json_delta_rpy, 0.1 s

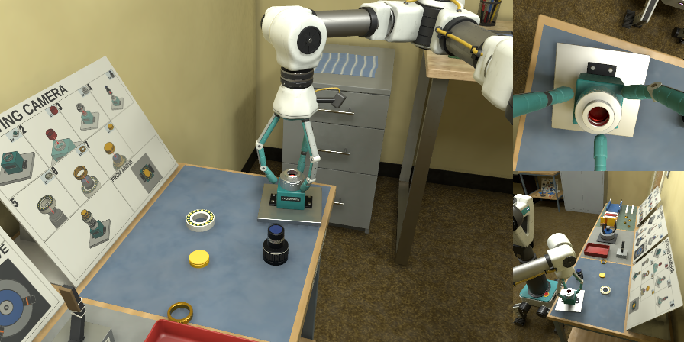R 448 -308 74, 0 1 -100, 26 97 1, 62, tips 0 -37 199, 33 18 199, -31 19 199. Base. Camera 319 485 582, 21 -82 -52, -97 -25 0

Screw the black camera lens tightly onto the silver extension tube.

{"arm": {"position": {"x": 0.4, "y": -0.1, "z": 2.3}, "rotation": {"roll": -0.2, "pitch": 0.0, "yaw": 1.2}, "grip": 0.36, "thumb": {"thumb_x": 0.0, "thumb_y": -1.6, "thumb_z": 0.0}, "index": {"index_x": 0.5, "index_y": 1.4, "index_z": 0.0}, "middle": {"middle_x": -1.9, "middle_y": 0.5, "middle_z": 0.0}}}
